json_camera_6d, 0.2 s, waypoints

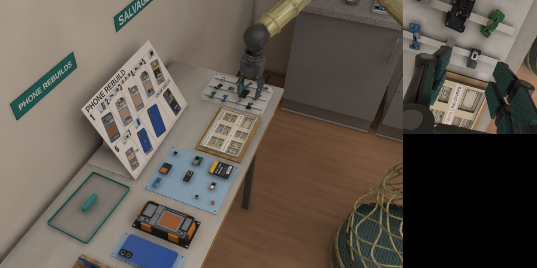R 184 -169 1541, -1 71 71, 92 28 -27, 57. Base. Camera 1904, 0 -71 -70
{"arm": {"position": [0.184, -0.169, 1.541], "rotation": [0.387, -0.650, 0.654, 0.922, 0.279, -0.268], "gripper": 0.057}, "base": [0.000, 0.000, 0.000]}

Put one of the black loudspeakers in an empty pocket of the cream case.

{"arm": {"position": [0.186, -0.161, 1.546], "rotation": [0.388, -0.650, 0.654, 0.922, 0.280, -0.269], "gripper": 0.027}, "base": [0.000, 0.000, 0.000]}
